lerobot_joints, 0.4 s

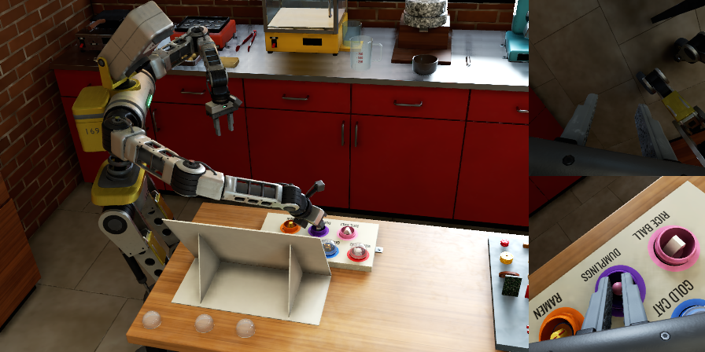R joints 80 44 -101 49 -50 48 -61, 632 -323 894, 41 44 -80, 73 -68 0, 13. L joints 102 52 -106 130 -89 80 22, 330 172 973, 0 0 -100, -82 -57 0, 45. Torso joints 441. Base. Camera 514 -1775 2034, -2 84 -55, 100 -2 -7
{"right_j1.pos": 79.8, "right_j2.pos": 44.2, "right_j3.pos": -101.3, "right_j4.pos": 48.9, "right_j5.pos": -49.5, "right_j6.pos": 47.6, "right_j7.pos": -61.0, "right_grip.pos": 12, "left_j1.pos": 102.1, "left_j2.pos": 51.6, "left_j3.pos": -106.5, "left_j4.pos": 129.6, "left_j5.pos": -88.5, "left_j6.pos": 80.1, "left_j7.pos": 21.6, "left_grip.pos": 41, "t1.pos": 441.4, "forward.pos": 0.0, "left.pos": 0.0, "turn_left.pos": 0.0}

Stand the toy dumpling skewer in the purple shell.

{"right_j1.pos": 79.7, "right_j2.pos": 44.0, "right_j3.pos": -101.3, "right_j4.pos": 48.5, "right_j5.pos": -49.5, "right_j6.pos": 47.9, "right_j7.pos": -60.9, "right_grip.pos": 22, "left_j1.pos": 102.1, "left_j2.pos": 51.6, "left_j3.pos": -106.5, "left_j4.pos": 129.7, "left_j5.pos": -88.5, "left_j6.pos": 80.1, "left_j7.pos": 21.6, "left_grip.pos": 41, "t1.pos": 441.4, "forward.pos": 0.0, "left.pos": 0.0, "turn_left.pos": 0.0}
